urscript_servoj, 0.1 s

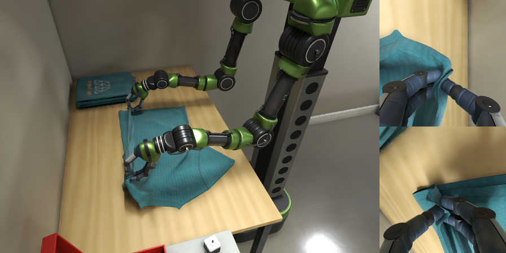R joints 4 5 98 -10 -34 -157, 664 -265 858, 50 4 -86, -83 32 -47, 0, tips 0 -6 144, 12 4 147, -12 4 145. L joints 9 12 101 22 -34 150, 724 290 966, 66 6 -75, 75 -17 64, 0, tips 0 3 144, 12 -10 146, -12 -10 146. Torso joints 609. Base. Camera 707 952 1716, -23 -73 -64, -96 29 1
servoj([0.0756, 0.0838, 1.7073, -0.1822, -0.5965, -2.7417]) # right
rq_move(255) # right
set_thumb([0.000, -0.006, 0.144]) # right
set_index([0.012, 0.004, 0.147]) # right
set_middle([-0.012, 0.004, 0.145]) # right
servoj([0.1500, 0.2117, 1.7541, 0.3816, -0.5911, 2.6208]) # left
rq_move(255) # left
set_thumb([0.000, 0.003, 0.144]) # left
set_index([0.012, -0.010, 0.146]) # left
set_middle([-0.012, -0.010, 0.146]) # left
set_torso([0.609])
set_base([0.000, 0.000, 0.0000])

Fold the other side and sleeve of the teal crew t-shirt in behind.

set_thumb([0.000, 0.024, 0.124]) # right
set_index([0.012, -0.023, 0.130]) # right
set_middle([-0.012, -0.020, 0.132]) # right
servoj([0.1626, 0.1751, 1.7607, 0.4029, -0.5968, 2.6056]) # left
set_thumb([0.000, -0.026, 0.123]) # left
set_index([0.012, 0.015, 0.133]) # left
set_middle([-0.012, 0.016, 0.132]) # left
